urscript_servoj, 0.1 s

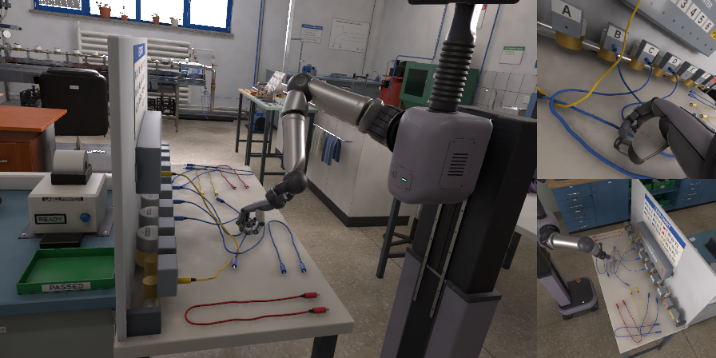R joints 116 44 18 128 14 56 -13, 442 -181 860, 23 29 -93, 79 -61 0, 0, tips 15 32 91, 16 42 92, 6 36 60, -8 34 53. Torso joints 819. Base. Camera 685 727 1352, -29 -90 -32, -96 27 10
servoj([2.0263, 0.7615, 0.3100, 2.2349, 0.2522, 0.9756, -0.2310])
rq_move(255)
set_thumb([0.015, 0.032, 0.091])
set_index([0.016, 0.042, 0.092])
set_middle([0.006, 0.036, 0.060])
set_ring([-0.008, 0.034, 0.053])
set_torso([0.819])
set_base([0.000, 0.000, 0.0000])

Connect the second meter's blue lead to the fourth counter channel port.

servoj([2.1777, 0.9188, 0.1163, 2.2428, 0.0829, 0.8122, -0.3119])
set_thumb([0.015, 0.043, 0.085])
set_index([0.018, 0.032, 0.085])
set_middle([0.006, 0.036, 0.057])
set_ring([-0.008, 0.034, 0.051])
set_base([0.000, 0.000, 0.0001])
